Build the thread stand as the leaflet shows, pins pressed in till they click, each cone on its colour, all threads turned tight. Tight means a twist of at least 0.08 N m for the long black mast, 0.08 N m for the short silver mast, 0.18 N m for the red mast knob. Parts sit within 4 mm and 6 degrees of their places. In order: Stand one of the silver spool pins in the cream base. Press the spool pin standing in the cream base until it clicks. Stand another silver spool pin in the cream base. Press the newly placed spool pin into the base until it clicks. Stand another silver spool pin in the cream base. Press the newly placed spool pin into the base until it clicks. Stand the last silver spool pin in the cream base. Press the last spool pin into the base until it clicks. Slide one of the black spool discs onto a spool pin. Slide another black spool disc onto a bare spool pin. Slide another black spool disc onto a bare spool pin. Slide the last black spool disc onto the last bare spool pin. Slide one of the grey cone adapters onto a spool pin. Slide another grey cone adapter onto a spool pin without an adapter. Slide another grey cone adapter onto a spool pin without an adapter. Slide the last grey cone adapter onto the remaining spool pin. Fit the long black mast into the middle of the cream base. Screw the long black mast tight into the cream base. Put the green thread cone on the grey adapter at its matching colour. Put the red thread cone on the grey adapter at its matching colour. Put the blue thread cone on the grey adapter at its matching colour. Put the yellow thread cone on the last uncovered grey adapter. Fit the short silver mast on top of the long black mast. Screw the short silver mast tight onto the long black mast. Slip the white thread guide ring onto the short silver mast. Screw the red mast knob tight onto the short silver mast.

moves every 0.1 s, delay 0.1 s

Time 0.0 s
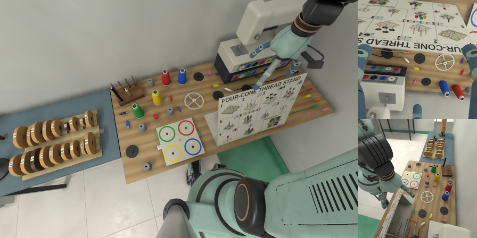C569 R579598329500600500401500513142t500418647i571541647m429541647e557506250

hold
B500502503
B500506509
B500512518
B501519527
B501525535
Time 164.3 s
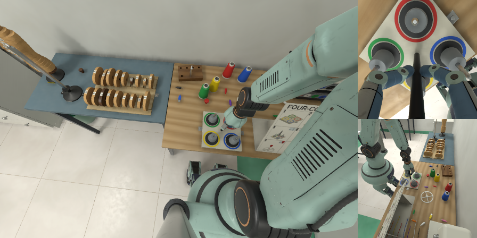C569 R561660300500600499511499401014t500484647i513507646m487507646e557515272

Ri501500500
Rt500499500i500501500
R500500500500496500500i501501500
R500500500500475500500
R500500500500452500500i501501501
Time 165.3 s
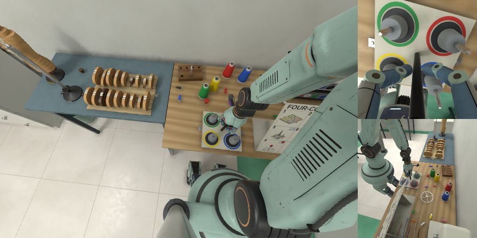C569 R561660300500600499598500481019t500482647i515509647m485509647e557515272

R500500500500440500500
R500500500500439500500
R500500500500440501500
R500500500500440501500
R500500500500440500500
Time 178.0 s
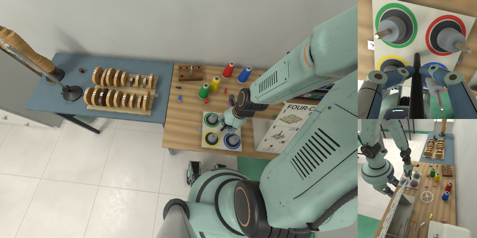C569 R561660300500600500584499445009t500487646i511506646m490507646e557515273

R500500500500561500500
R500500500500557500500
R500499500500536500500
Ri481491488m516487489
R500500500
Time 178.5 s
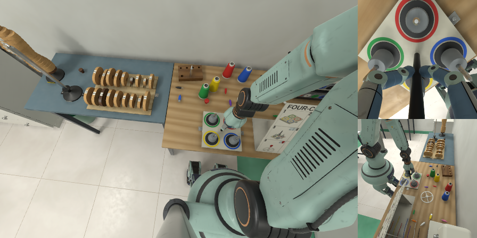C569 R560660300500600500511500401009t500487646i511506646m490507646e557515273

hold
Rt500510495i486493492m512490492
Rt500503499i495497498m504497498
Rt500499500i501500500m499501500
Rt500497500i503502500m497502500
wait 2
R500500500500497500500i502501500m498501500
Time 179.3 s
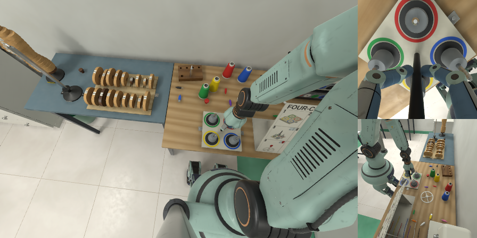C569 R560660300500600500512500401015t500484646i513507646m487508646e557515273

R500500500500477500500
R500500500500456500500t500499500
R499500500500446500500i501501500
R499500500500443500500m499500500
R500500500500443500500
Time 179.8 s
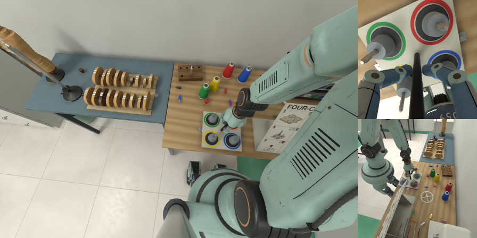C569 R560660300500600500569500428019t500482646i515509646m485509646e557515273

R500500500500444501500
R500500500500444501500
R500500500500444500500
R500500500500443500500
R500500500500443500500
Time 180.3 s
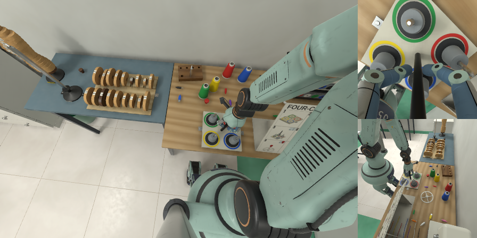C569 R560660300500600500599500513020t500482646i515509646m485509646e557515273

R500500500500444500500
R500500500500443501500
R500500500500443501500
R500500500500444500500
R500500500500443500500
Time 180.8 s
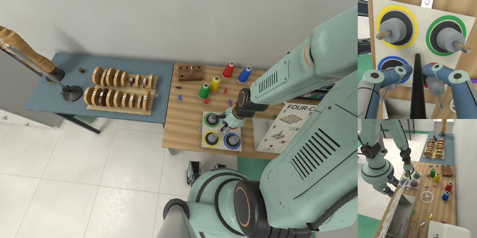C569 R560660300500600500537500593020t500482646i515509646m485509646e557515273

R500500500500443500500
R500500500500444500500
R500500500500447500500t500504500i496498500m503498500
R500500500500467500500
R500500500500487500500i496498500m503498500
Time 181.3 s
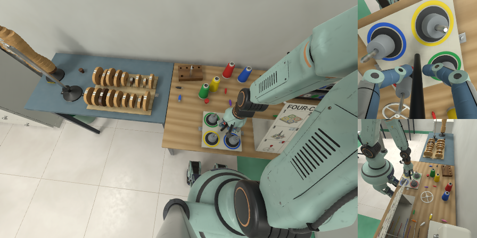C569 R560660300500600500434500575017t500484646i514508647m486508646e557515273

Rt500504500i496497500m504498500
Rt500499500i496497500m499500500
Rt500503498i495497497m505497497
Rt500511494i486492490m515491491
Rt500515492i482490487m519489488
hold
